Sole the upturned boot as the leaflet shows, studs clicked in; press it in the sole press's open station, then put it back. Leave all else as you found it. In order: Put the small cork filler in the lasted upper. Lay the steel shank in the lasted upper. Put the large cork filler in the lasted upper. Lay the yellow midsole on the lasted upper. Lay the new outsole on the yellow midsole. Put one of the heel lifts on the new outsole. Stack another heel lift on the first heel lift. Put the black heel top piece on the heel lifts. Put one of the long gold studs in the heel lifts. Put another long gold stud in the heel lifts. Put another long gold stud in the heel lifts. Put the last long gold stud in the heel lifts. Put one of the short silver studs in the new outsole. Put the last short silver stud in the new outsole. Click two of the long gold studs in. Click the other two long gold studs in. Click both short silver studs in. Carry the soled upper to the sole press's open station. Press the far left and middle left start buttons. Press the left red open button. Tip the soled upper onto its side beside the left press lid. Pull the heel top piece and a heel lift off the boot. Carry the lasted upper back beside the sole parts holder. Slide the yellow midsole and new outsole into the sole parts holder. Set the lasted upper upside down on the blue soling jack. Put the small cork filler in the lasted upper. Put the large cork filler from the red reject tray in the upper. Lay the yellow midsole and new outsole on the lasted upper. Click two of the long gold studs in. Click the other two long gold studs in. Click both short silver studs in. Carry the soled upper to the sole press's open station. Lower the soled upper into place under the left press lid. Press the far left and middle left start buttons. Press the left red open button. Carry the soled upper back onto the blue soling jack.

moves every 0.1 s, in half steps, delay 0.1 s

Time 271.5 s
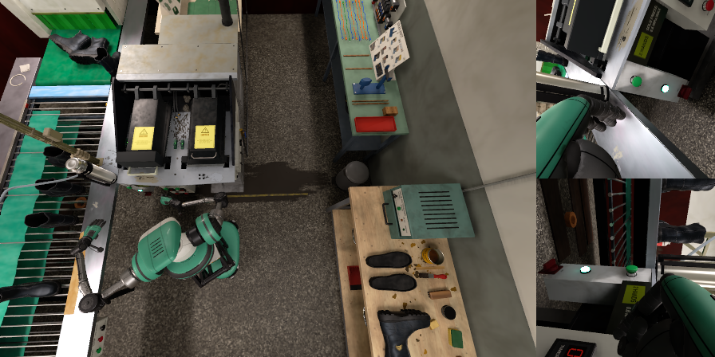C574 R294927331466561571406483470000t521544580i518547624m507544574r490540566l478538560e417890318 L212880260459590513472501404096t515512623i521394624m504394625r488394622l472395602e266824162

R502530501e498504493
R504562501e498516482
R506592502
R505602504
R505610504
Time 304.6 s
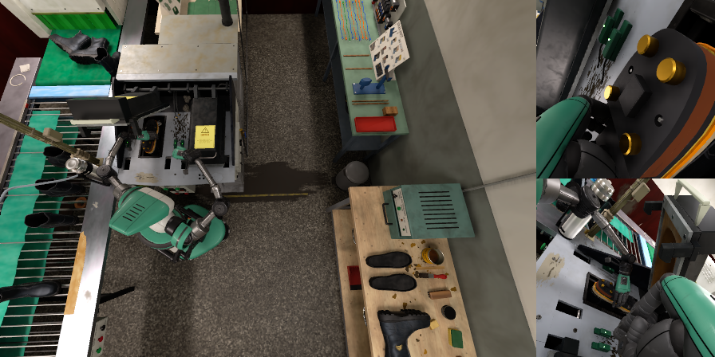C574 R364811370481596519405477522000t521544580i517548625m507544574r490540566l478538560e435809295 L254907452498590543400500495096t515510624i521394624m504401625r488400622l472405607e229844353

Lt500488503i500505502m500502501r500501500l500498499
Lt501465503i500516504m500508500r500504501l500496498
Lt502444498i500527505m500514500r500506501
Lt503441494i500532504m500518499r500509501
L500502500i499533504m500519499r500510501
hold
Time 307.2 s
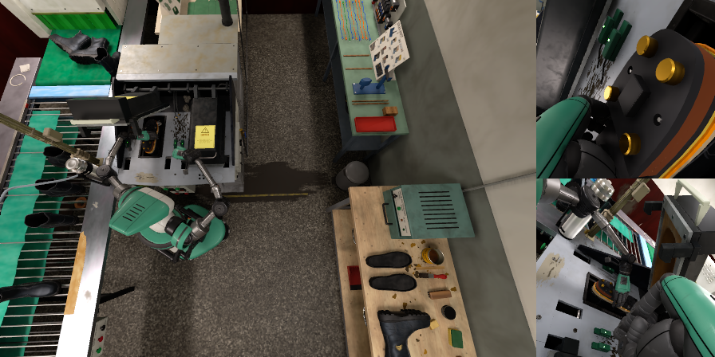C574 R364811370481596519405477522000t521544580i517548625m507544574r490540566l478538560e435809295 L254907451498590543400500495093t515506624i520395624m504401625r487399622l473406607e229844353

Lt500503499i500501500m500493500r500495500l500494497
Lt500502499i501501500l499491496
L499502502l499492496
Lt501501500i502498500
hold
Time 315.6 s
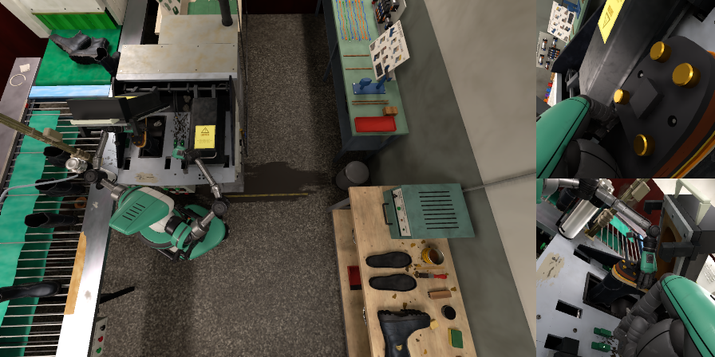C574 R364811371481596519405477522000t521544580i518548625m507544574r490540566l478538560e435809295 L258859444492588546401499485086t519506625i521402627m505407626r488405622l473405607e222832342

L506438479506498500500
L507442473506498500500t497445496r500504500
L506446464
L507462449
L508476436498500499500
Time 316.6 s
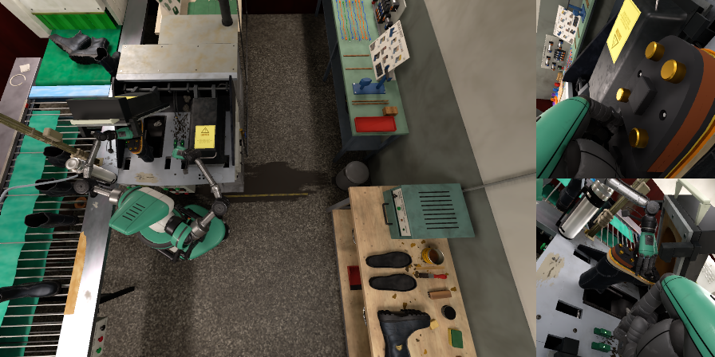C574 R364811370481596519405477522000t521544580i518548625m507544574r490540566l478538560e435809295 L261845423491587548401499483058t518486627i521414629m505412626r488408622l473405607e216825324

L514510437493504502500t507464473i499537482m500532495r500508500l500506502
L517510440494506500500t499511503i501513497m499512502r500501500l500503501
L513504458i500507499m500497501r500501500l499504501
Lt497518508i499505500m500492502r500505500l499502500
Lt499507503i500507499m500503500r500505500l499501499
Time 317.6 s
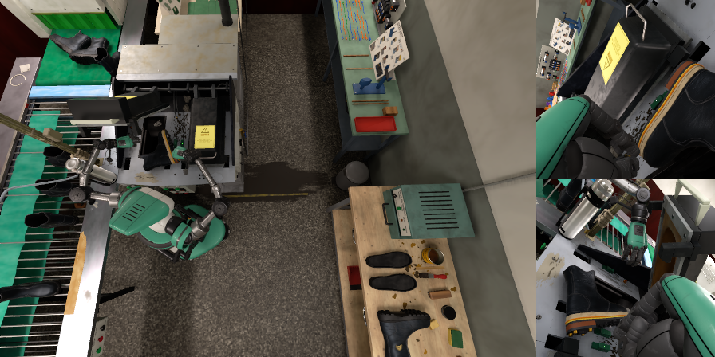C574 R364811370481596519405477522000t521544580i517548625m507544574r490540566l478538560e435809295 L265845407493589545401499487004t515461624i521449626m504436625r488420622l473417611e214824312

R500500500 L500502500501496498500t500508500i500489500m500499500r499512500l500519499
L503508499500486496500t500514500i500488499m500493500r500508500l500518500
L503514497498478495500t500518500i500480500m500486500r500499500l500508499
L506520496497472492500t500519500i500479500m500483500r500490500l500490499
L506522496497470492500t500518500i500479500m500482500r500486500l500484499
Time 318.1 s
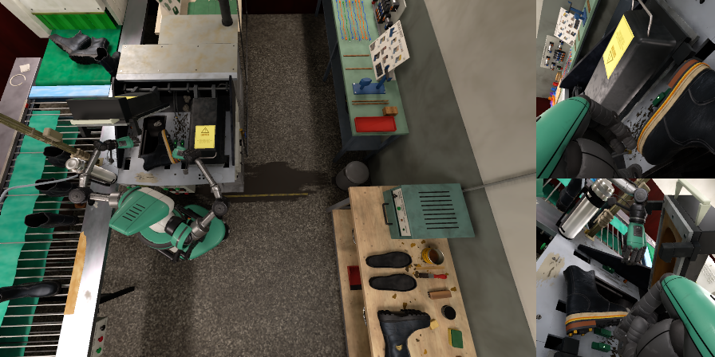C574 R364811370481596519405477522000t521544580i517548625m507544574r490540566l478538560e435809295 L266847407492590544402502478023t515473624i521436625m504433625r488430622l473429610e214823310

L506522496497468490500t500518500i500481500m500483500r500484500l500484499
L506522496497468490500t500518500i500482500m500483500r500482500l500485497
L506522496497468490500t500518500i500483500m500483500r500484499l500487495
L506522496497470492500t501517499i500487500m500483500r500485500l500488494
L505522498497470492500i500491499r500491500l499490495
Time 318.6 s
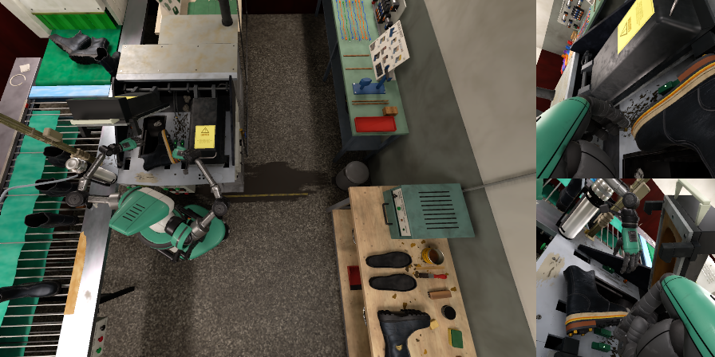C574 R364811370481596519405477522000t521544580i518548625m507544574r490540566l478538560e435809295 L267853406488592538413508452082t515501625i521404626m504405625r487405622l473406607e215818304

L505522498497468490500i500495499r500493500
L506522496497468490500
L506522496497468490500t500501500
L506522496497470490500e512472496
L505522498497470490500e506488502
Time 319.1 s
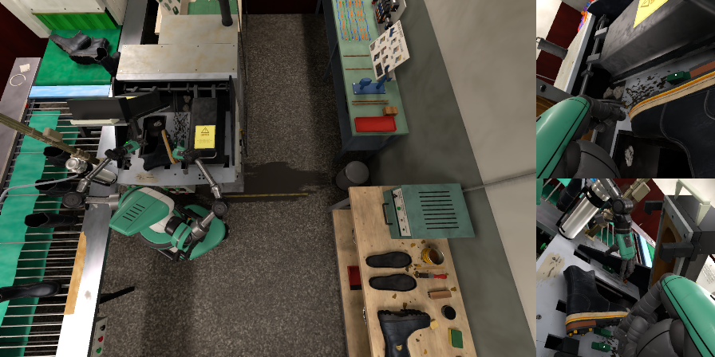C574 R364811370481596519405477522000t521544580i518548625m507544574r490540566l478538560e435809295 L268859405485594531430512429096t515512623i521396625m504394625r487394622l472396602e219809301

L503522497497468492500e500502506
L503522497497468492500e498504510
L505522498497468490500e500498511
L506522496497468490500e500494515
L506522496497468490500e502496518
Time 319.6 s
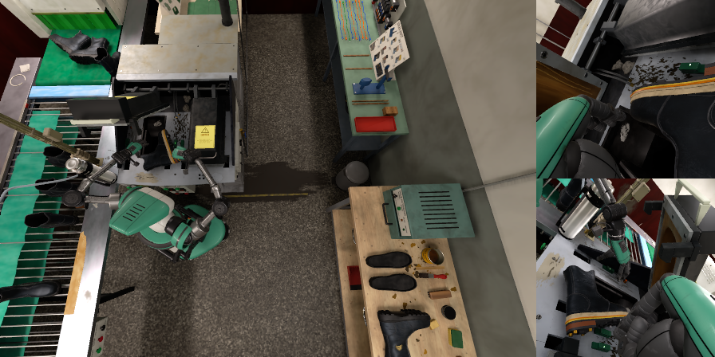C574 R364811370481596519405477522000t521544580i518548625m507544574r490540566l478538560e435809295 L269865404485596524454515413096t515512623i521396625m504394625r487394622l472396602e219808302

L506522496497468490500
L505524498497468490500
L505522498497468490500
L503522497497468490500
L503522497497468492500
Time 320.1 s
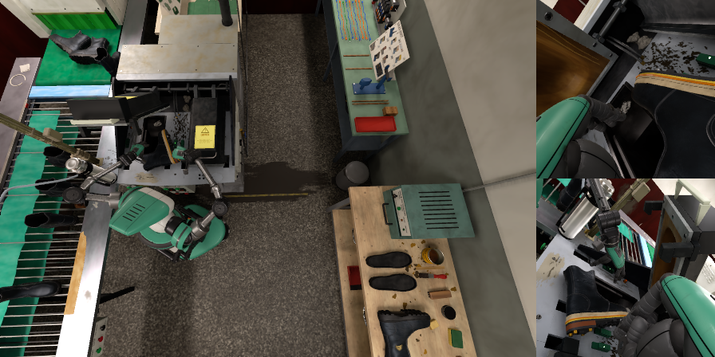C574 R364811370481596519405477522000t521544580i517548625m507544574r490540566l478538560e435809295 L271871403487598518481515403096t515512623i521396625m504394625r487394622l472396602e219808307

L505524498497468492500
L506524496496468490500
L506524496496468490500
L504522495497468492500
L503522497497468492500
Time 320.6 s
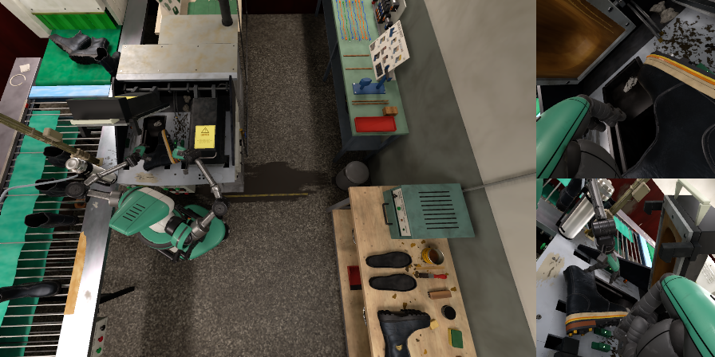C574 R364811370481596519405477522000t521544580i518548625m507544574r490540566l478538560e435809295 L272877402491599511511512401096t515512623i521396625m504394625r487394622l472396602e218811316

L503522497497470492500
L503518497497476492500
L503514497498482495500
hold
hold
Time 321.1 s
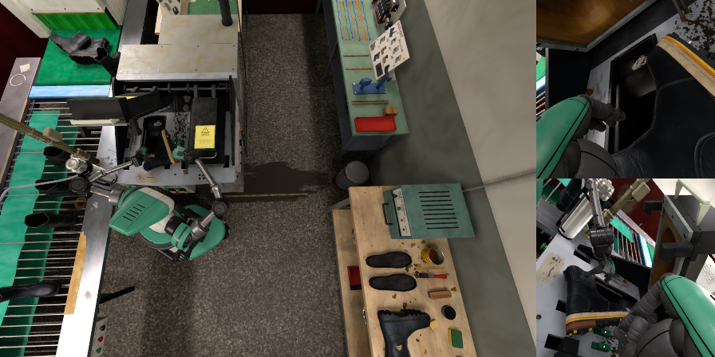C574 R364811370481596519405477522000t521544580i518548625m507544574r490540566l478538560e435809295 L273882401495600507534508406096t515512623i521396625m504394625r487394622l472396602e218815323

hold
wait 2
L499500502
L499502504
hold
hold
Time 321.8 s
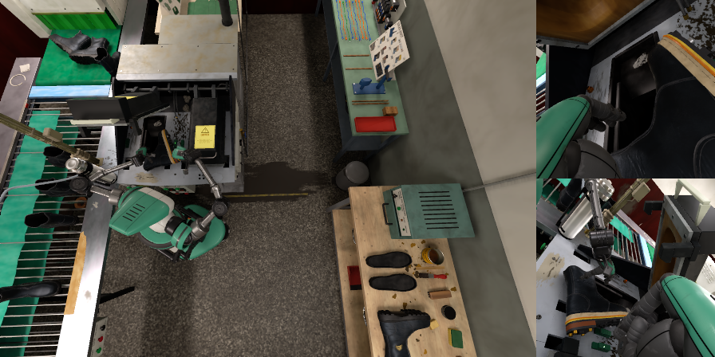C574 R364811370481596519405477522000t521544580i517548625m507544574r490540566l478538560e435809295 L273883401495600507535508407096t515512623i521396625m504394625r487394622l472396602e218815324

hold
Li500498499
Lt500504499i500493497m500497499r500499499
Lt499512494i500484491m500490494r500493497l500497498
Lt499519488i500477485m500484489r500485491l500493495
Lt501519487i500479484m500483488r500483489l499485488
Lt499512490i500487488m500487490r500484487l498484485
Lt500506493i500494494m500491493r500490491
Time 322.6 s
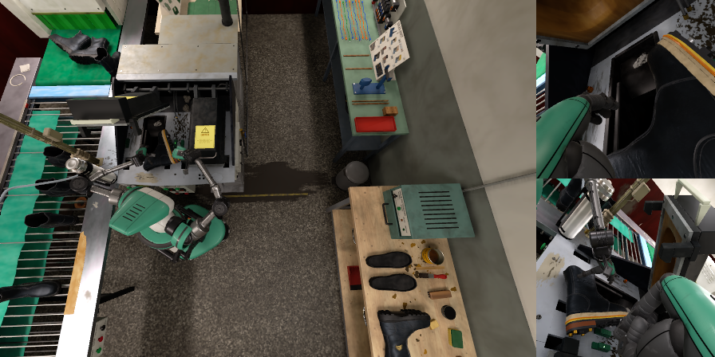C574 R364811370481596519405477522000t521544580i517548625m507544574r490540566l478538560e435809295 L273883401495600507535508407096t515530613i521376613m504379616r487380614l472389598e218815324

Lr500494494
Ll499496496
L501506498l499496496
L501530498l499496495
L501552498l499497496
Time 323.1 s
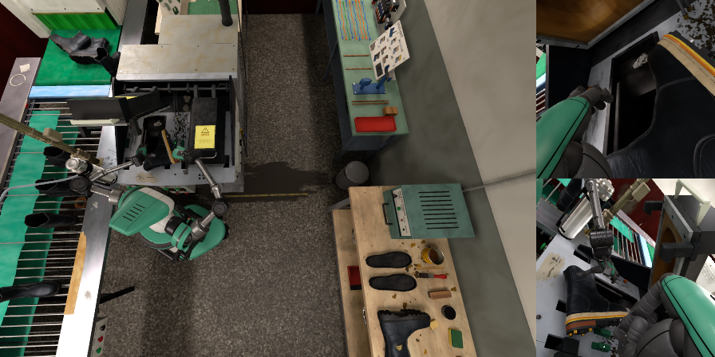C574 R364811370481596519405477522000t521544580i518548625m507544574r490540566l478538560e435809295 L273883401495600507535508407096t515536606i521370607m504370609r487369604l470378587e218815324

L499562497502500501500
L499558497
L498556499
L499552504
L499550504
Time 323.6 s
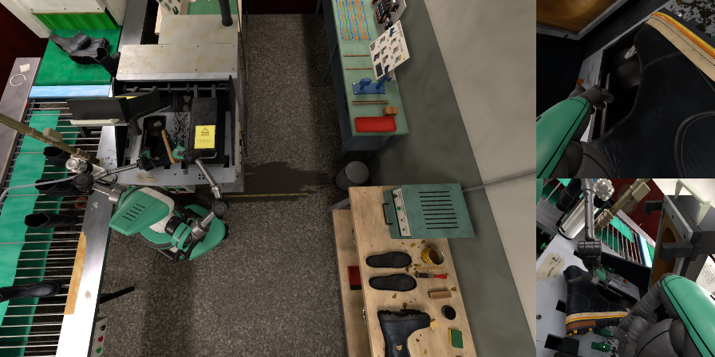C574 R364811370481596519405477522000t521544580i517548625m507544574r490540566l478538560e435809295 L273897401495600507535509407096t515536606i521370607m504370609r487369604l469375583e219818330

L497542501
L498524499
Li500504504m500505504r500504504l501503504
Li500505504m500506504r500505505l501504505
Li500506505m500506505l501503504
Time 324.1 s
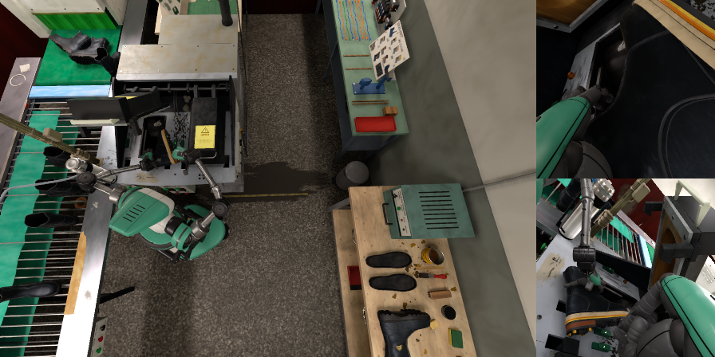C574 R364811369481596519405477522000t521544580i518548625m507544574r490540566l478538560e435809295 L273904401496600507535508407096t514537606i521371608m504371609r487370605l469375584e220821333

Li500506505m500505504r500505504l501504504
Li500505504m500504504r500505504l501504504
Li500506504m500505504r500505504l501504504
Li500506504m500505504r500505504
Li500505504m500506504r500505504l501503503
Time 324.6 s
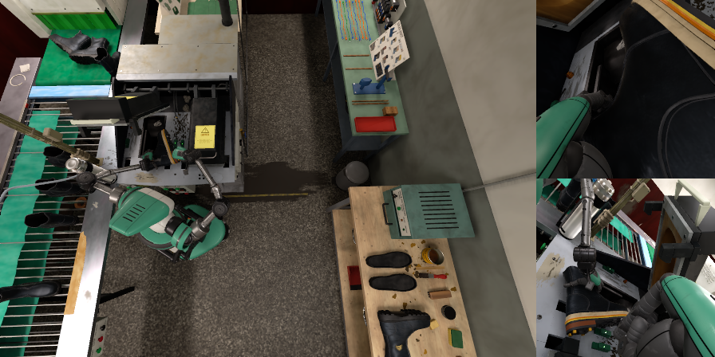C574 R364811370481596519405477522000t521544580i518548625m507544574r490540566l478538560e435809295 L273905401496600506535507407096t514537606i521380615m504379617r487378612l471382591e220821333

Li500500499m500506504r500505504l501503503
Lt501497502i500503501m500501500r500507504l500506505
Lt501495504i500505502m500501499r500502501l500506505
Lr500503501
Lm500502500l500499500
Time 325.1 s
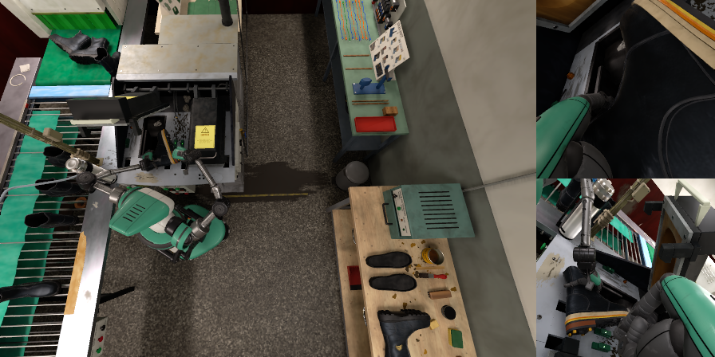C574 R364811370481596519405477522000t521544580i518548625m507544574r490540566l478538560e435809295 L273904401496600506535508407096t514536606i521382617m504382619r487382616l472388597e219821333

hold
L496512505r500502501l500503502
hold
hold
L497514503
Lr500503501
L497516503
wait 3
L497518503
hold
hold
L499512502t500497502i500502501r500502501l499500500
L499508502t500499500i500501500m500501500r500501500l500500501
L500510500t500501499i500499499m500499499r500499500l500499500
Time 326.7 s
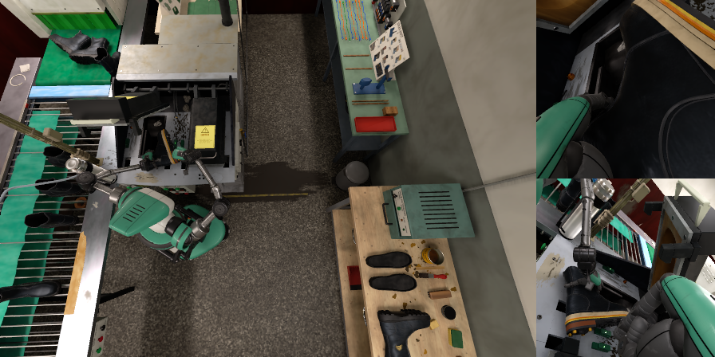C574 R364811369481596519405477522000t521544580i518548625m507544574r490540566l478538560e435809295 L273904401495600507535508406096t515536607i521383617m504383619r487383616l472389597e220821333

L499512497t500501499i500499499m500498499r500499499l500499499
L500516496i500498498m500498498r500498498l500498499
L500518496i500498498m500497498r500498498l500498498
L500520494t501500500i500492493m500492493r500495496l500495496
L500522494i500489490m500489490r501490491l500493493
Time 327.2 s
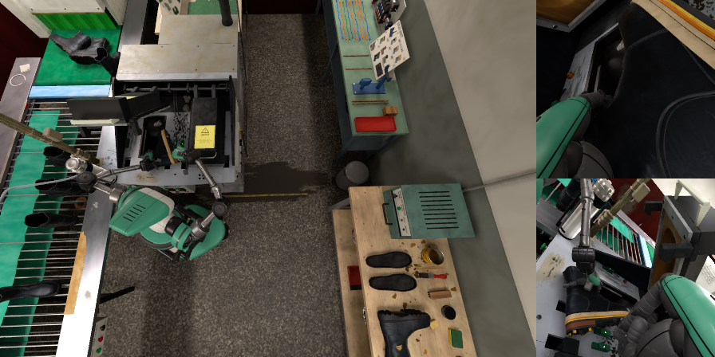C574 R364811370481596519405477522000t521544580i517548625m507544574r490540566l478538560e435809295 L273905400496600506535508407096t515537605i521379614m504379616r487379614l472385594e220821333

L500520496t501499501i500489491r501491491l499492491
L499518497t500499501i500501502m500504504r501500499l500500499
L498514499m500505505r500500499l500501501
Li500507506r500499500l500500499
Lt499495504i500505503m500501500r499500500l499498498
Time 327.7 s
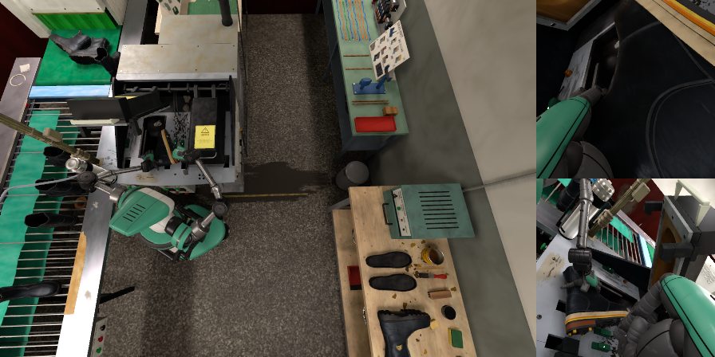C574 R364811370481596519405477522000t521544580i518548625m507544574r490540566l478538560e435809295 L274907399495600507535508407096t516537606i521370608m504373612r488372607l470378586e220822334

Li500504502r499500500l499498498
Lr500501501
hold
hold
L496512500r500501501l500502502
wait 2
Lt500496502r500502501l500499499
hold
L496514500
hold
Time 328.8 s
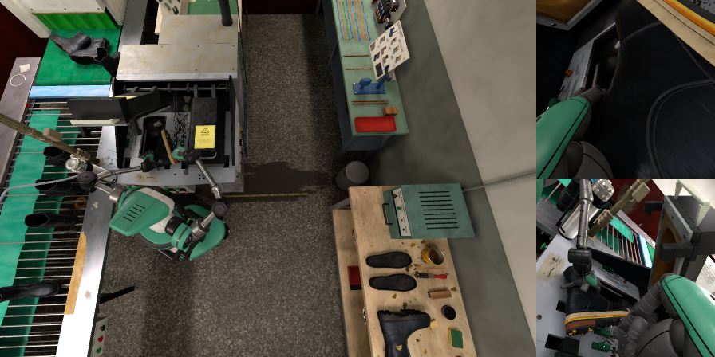C574 R364811370481596519405477522000t521544580i518548625m507544574r490540566l478538560e435809295 L274907399495600507535508407096t515537606i521371608m504373611r488372607l469375583e220822334

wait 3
Lt501495504i499503502r500501500
hold
hold
L496510500r500499500l500501501
L497504501
L497498501
L497494501i499504503r500501501l500499499
L496490500
L496490499
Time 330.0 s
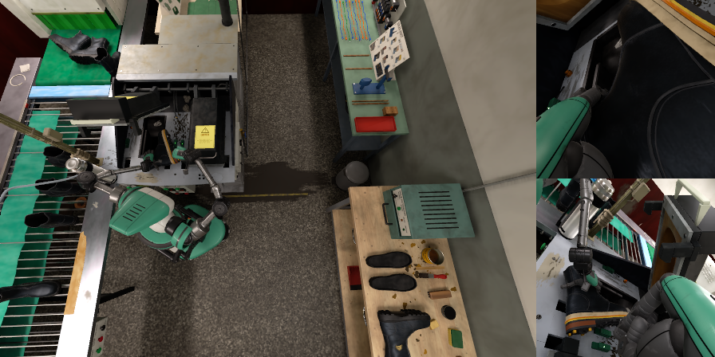C574 R364811370481596519405477522000t521544580i517548625m507544574r490540566l478538560e435809295 L274906399496600507535508407096t517536607i521372608m504373611r488371607l469376584e220821333

L498490499i500502501m500502501r500502501
Lt498496502i500502501m500504501
Lt498497502m500504502
hold
L498500499
L493504497500504500500r500501501
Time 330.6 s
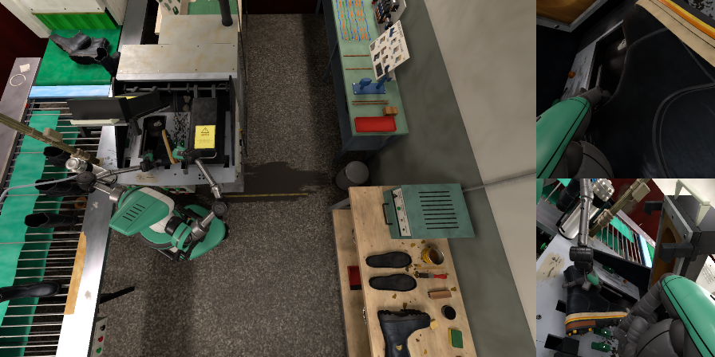C574 R364811370481596519405477522000t521544580i517548625m507544574r490540566l478538560e435809295 L274905399495600507535508407096t516533609i521374610m504374612r488373608l469375583e220821333

L487506495500508500500i500501501m500504501
L478506491500512500500
L468504489500514500500
L462504487500516500500
L463504485500518500500m498504502r500502501
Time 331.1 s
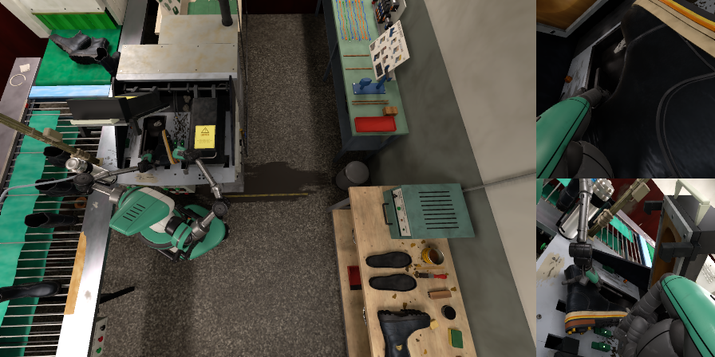C574 R364811370481596519405477522000t521544580i518548625m507544574r490540566l478538560e435809295 L270905398496600508528509404096t517534609i521373609m505373612r488373608l469375583e219816328

L463504485500518500500
L463504485498518499500
L463504485498518499500
L463502485498518499500t497497502i500503502m499506503r501502501
L463502485500518500500
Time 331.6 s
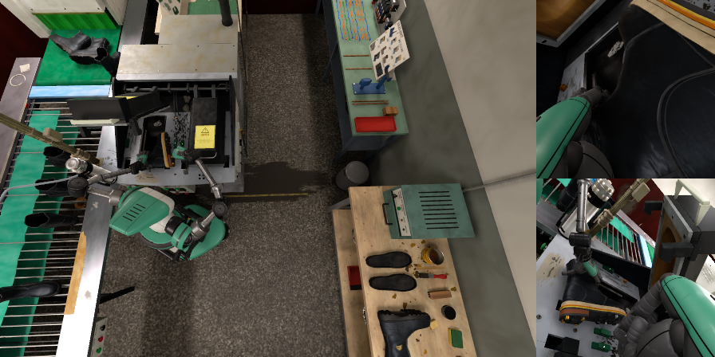C574 R364811370481596519405477522000t521544580i517548625m507544574r490540566l478538560e435809295 L262905395497600508512509401096t517534609i521372609m504373612r488374608l469375583e221807319

L463504485500518500500t496496503i500505503l500501501
L465504486498518499500t497495503m499507503
L468502487498516499500t497494504i500506504
L480502492t497494504r500502501
Lt498494504i500506504m499508503
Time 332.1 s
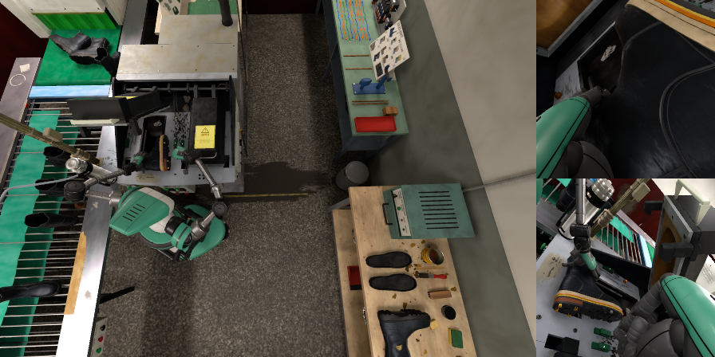C574 R364811370481596519405477522000t521544580i518548625m507544574r490540566l478538560e435809295 L254905393498600509497509400096t516532610i521373609m504374612r488375609l469376584e223801311

Lt498493504i500507504r500502501
Lt498492504m498509503
L495504496498502499500i499508504r500502502
L487504495498508499500
L478506496498516499500m499509504r500503502
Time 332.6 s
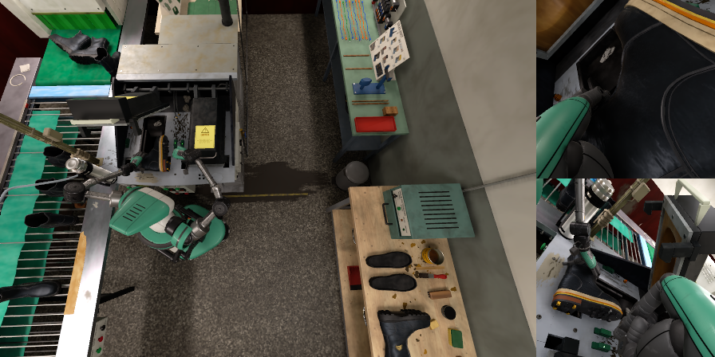C574 R364811370481596519405477522000t521544580i518548625m507544574r490540566l478538560e435809295 L253905392499600509495509401096t517531611i521373610m504374613r488376610l469376584e222801310

L472506495497520501500t496492505i500509505m499510504r501504502
L465508495497522501500
L461508495498522499500t491492504m500510504
L459510495500524500500t495484508i500513507m500508503r499501501
L457510494500524500500
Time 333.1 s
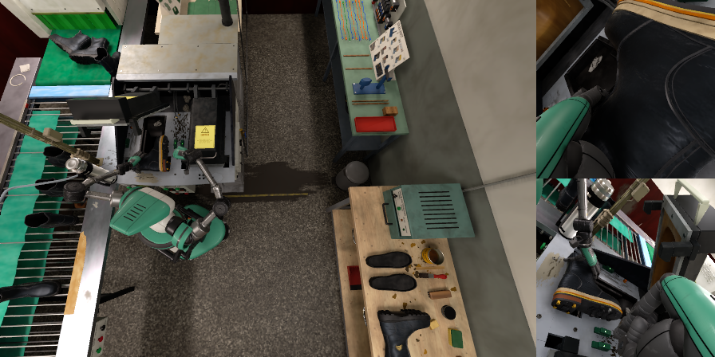C574 R365811370481596519405477522000t521544580i518548625m507544574r490540566l478538560e435809295 L250905392500600508478508403096t522532611i521370608m504373613r489377611l469376584e224799310

L455512495500524500500
L451512498501524498500
L450512502503526497500t487485508r500503501
L449514503505528498500t485489506i500515509m500509504r500502501
L447514505505530498500t481494504i501513508m500508503r500501500
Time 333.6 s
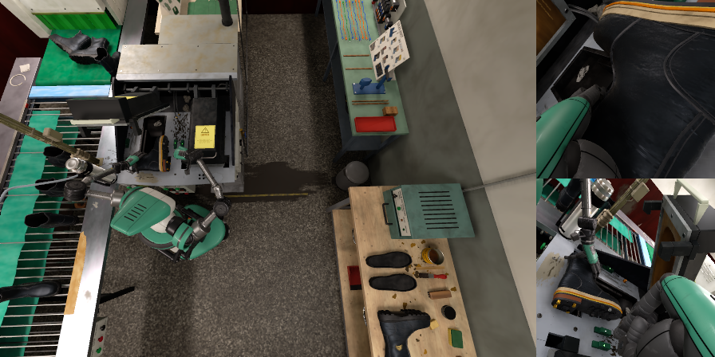C574 R366811370480596519405476522000t521544580i518548625m507544574r490540566l478538560e435809295 L246905392501600506462506408096t536531610i520366605m504371611r488377611l469376584e225797312

L446514506505530498500t478497503i501512508m500507503r500499500l500499499
L447516509505530498500
L452516511503532497500
L452518513503532497500
L451518515504532495500t477492507r500502501
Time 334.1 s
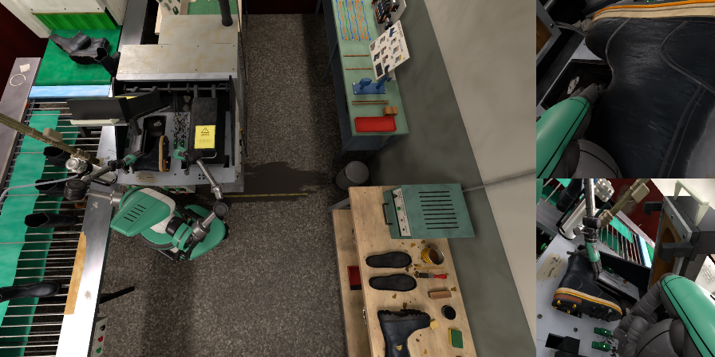C574 R365811369480596519405476522000t521544580i518548625m507544574r490540566l478538560e435809295 L242904393502600506446505416096t540537605i518362601m503368610r488376611l469375583e225798314

L450518512504530495500
L457522511504526495500
hold
hold
hold
L471514508503514497500t476492509i503515512
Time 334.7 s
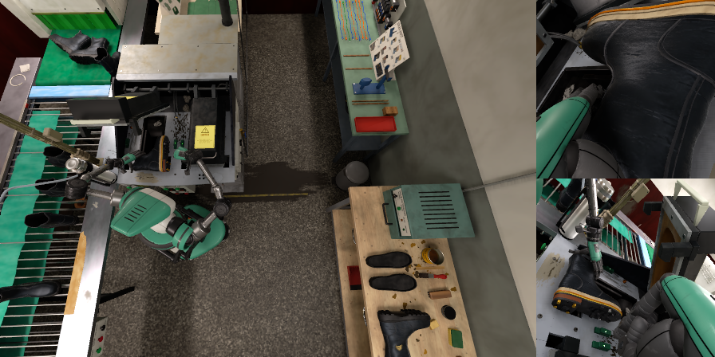C574 R366811369480596519405476522000t521544580i518548625m507544574r490540566l478538560e435809295 L240903394502600506440506420096t544537603i517362600m502368610r487377611l469375583e224800316

L480504507503508499500t476494508i503514511m502508503r500499499
L491496507501506498500t476497504i503511508m502504500r500495496
L510490502498504495500t487501499i502507505m501499498r500493494
L516472498t493504496i502500499m500495496r500494495
L514464497501500498500
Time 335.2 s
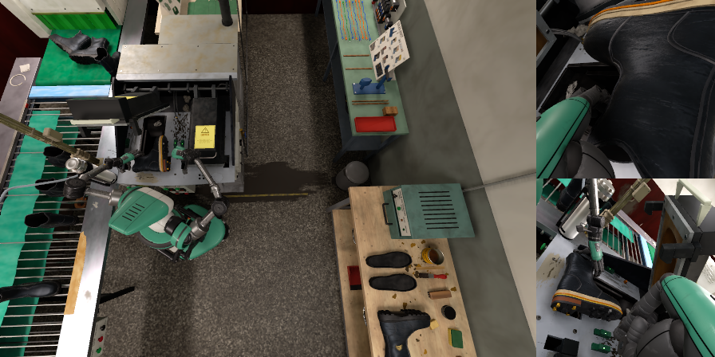C574 R362811371481596519405477522000t521544580i517548625m507544574r490540566l478538560e434809295 L238903395501600505441505419096t519534608i520372608m504372610r487372607l469375583e225797315

L512470498503494499500m500499499
L513482499503488499500
L515494500502480501500
L522500500502474501500
L527500498503470499500
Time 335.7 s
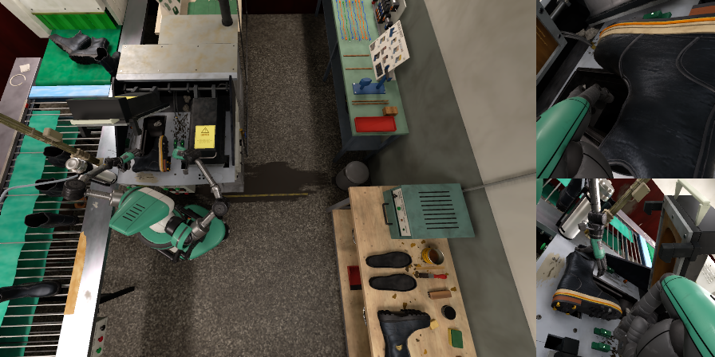C574 R364811370481596519405477522000t521544580i517548625m507544574r490540566l478538560e435809295 L242897394501600507448506415096t515537606i521371607m504369608r487369605l469375583e229793312

L527500498503470499500
L527500498503470499500
L525502497502470501500
L527502498504470501500
L527500498504470501500
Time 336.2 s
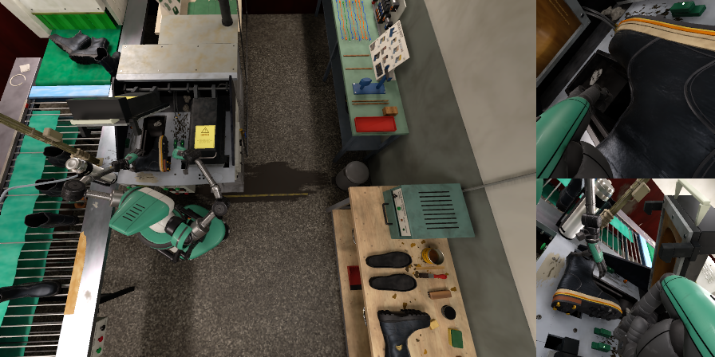C574 R364811370481596519405477522000t521544580i517548625m507544574r490540566l478538560e435809295 L249897394500600508472508404096t515537606i521371607m504369608r487369605l469375583e230791311

L527500498503470499500
L524502499503472499500
L522502500503476499500
L517500500502480501500
L512500498502488501500
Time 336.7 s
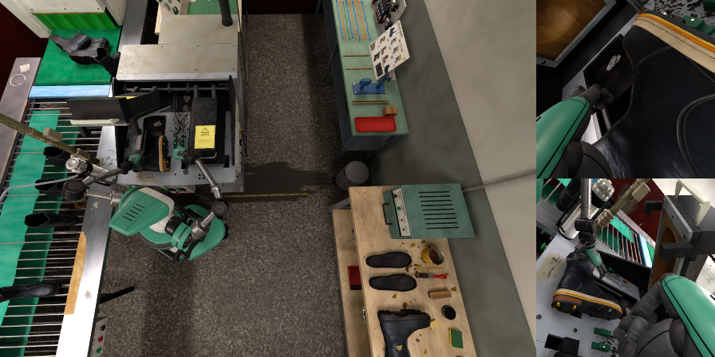C574 R364811370481596519405477522000t521544580i517548625m507544574r490540566l478538560e435809295 L255897394497599510497510401096t515537606i521371607m504369608r487369605l469375583e229792311

hold
hold
hold
L498510499500498500500
L496520499501496503500
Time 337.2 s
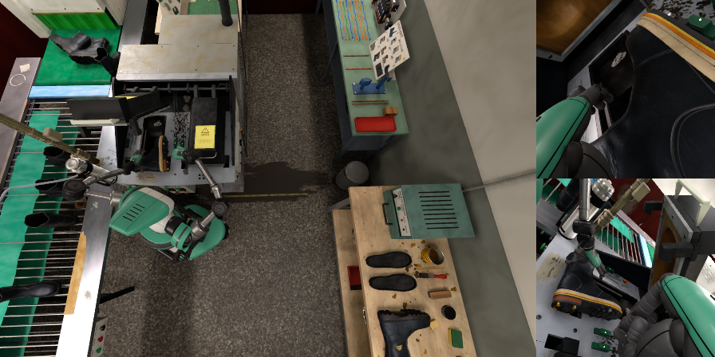C574 R364811370481596519405477522000t521544580i517548625m507544574r490540566l478538560e435809295 L257898393496599511503511401096t515537606i521371607m504369608r487369605l469375583e228793312

L494524498501496503500
L494524498501496503500e488518515
L494524498501494503500
L497522497
L499514497502498501500
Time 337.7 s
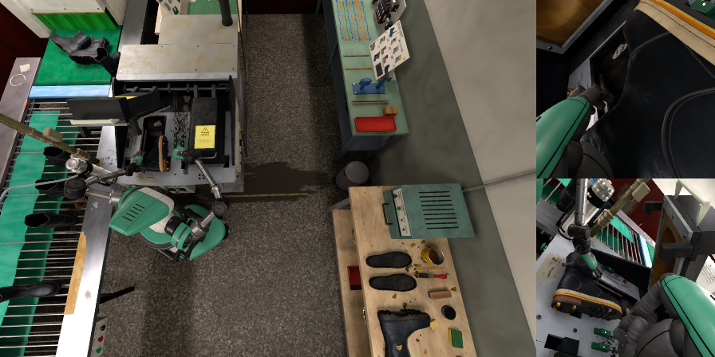C574 R364811370481596519405477522000t521544580i518548625m507544574r490540566l478538560e435809295 L255904393494599511507512401096t515537606i521371607m504369608r487369605l469375583e225798315

hold
L499506502t500499501
Li500502503m500503503r500503503l501502503
Li500505505m500505505r500505505l501504505
Lm500506504r500506505l501504505
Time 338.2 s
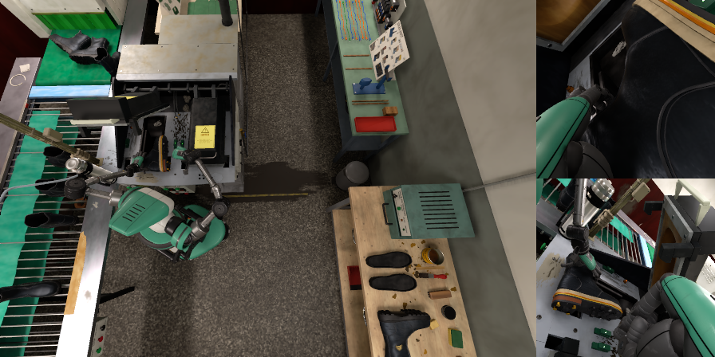C574 R364811370481596519405477522000t521544580i518548625m507544574r490540566l478538560e435809295 L255905392494599511507512401096t515536606i521371608m504371610r487371606l470376585e224800316

Li500506504m500506504r500506505l501504505
Li500505504m500506504r500506504l501505505
L499502504502500501500r500506504l501505505
Li500504503m500504504r500506504l501504504
Li500501501m500499500r500501500l501504504
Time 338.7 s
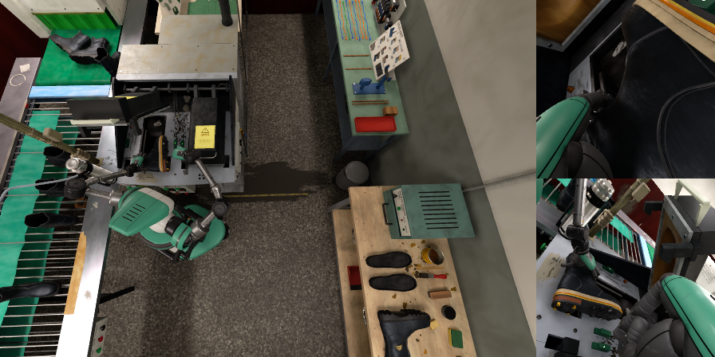C574 R364811370481596519405477522000t521544580i518548625m507544574r490540566l478538560e435809295 L255905393493599512507512401096t515536606i521379614m504379616r487380614l472384593e224800316

Lt500495504i500502501m500501500r500501500
Lr500501500
Lm500502500r500501500
hold
L499504502
hold
Lr501500500
L499506502t500497502
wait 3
Lm500502501r499501501
L499508504
hold
hold
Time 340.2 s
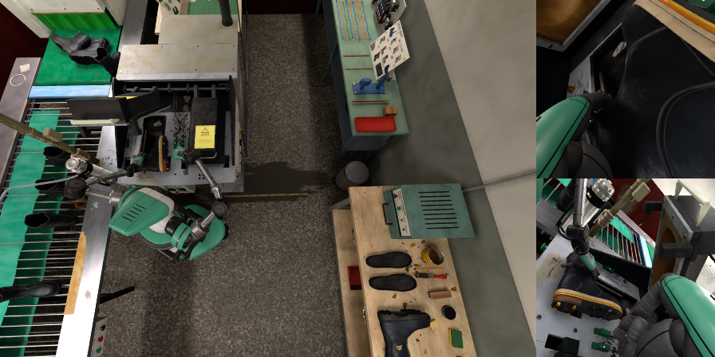C574 R364811370481596519405477522000t521544580i517548625m507544574r490540566l478538560e435809295 L255905393493599512507512401096t515535608i521379614m504379616r487379613l472387596e224800316

Lt500498501r500502501
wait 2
L499506504498500499500
L498504506495500496500
L498502506495500496500
L498500506495500496500
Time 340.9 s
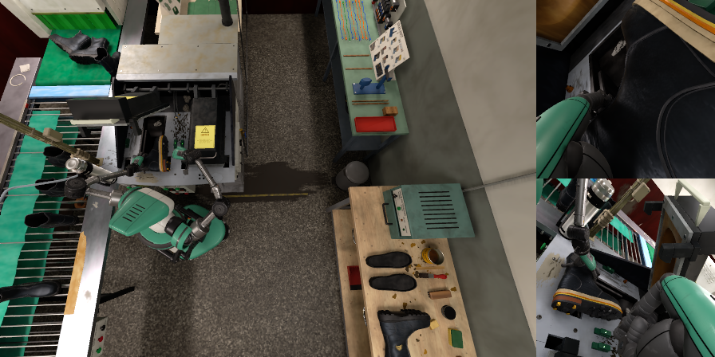C574 R364811370481596519405477522000t521544580i518548625m507544574r490540566l478538560e435809295 L255905393494599510507510401096t515536607i521379614m504379616r487379613l472386596e224799316

L498500506493498495500
L498498506493498495500
L498496506493498497500t501498501i499501500l499501501
L498496506493500497500t501497502i499502501m500503501
L499496504493500495500t500495504i500502501m500501500
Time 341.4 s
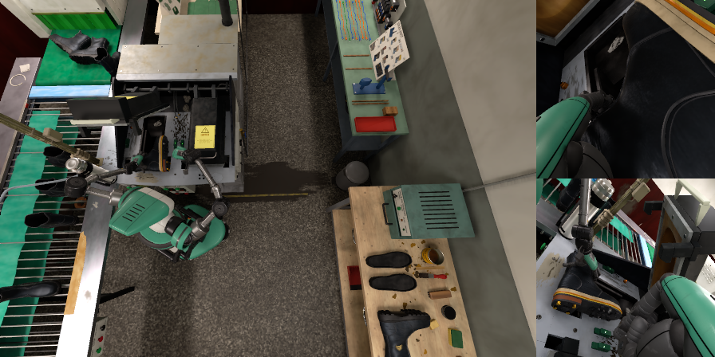C574 R364811370481596519405477522000t521544580i518548625m507544574r490540566l478538560e435809295 L255904394497600505508505400096t515536607i521380615m504380616r487380614l472387596e227796318

L499494504493500495500m500501500
L497494503493498495500
L499494504493500497500t499496502i500502501m500501501
L499496504496500499500
hold
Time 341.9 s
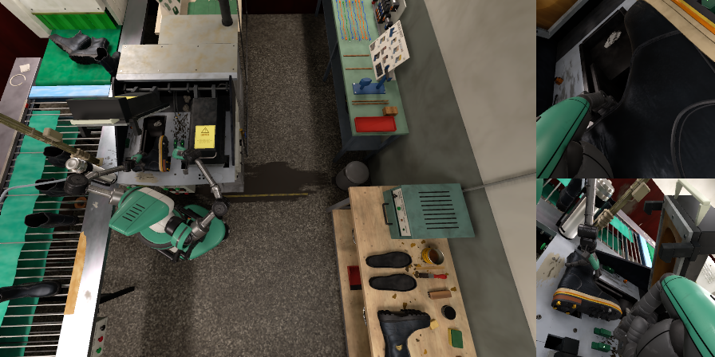C574 R364811370481596519405477522000t521544580i518548625m507544574r490540566l478538560e435809295 L254903394501600499509499400096t516531611i521382616m504381617r487381614l471387596e231791320

L500500500
hold
hold
Lt500501500i500497498m500497498r500497498l500497497
Lt500504498i500491494m500492494r500492494l499493493
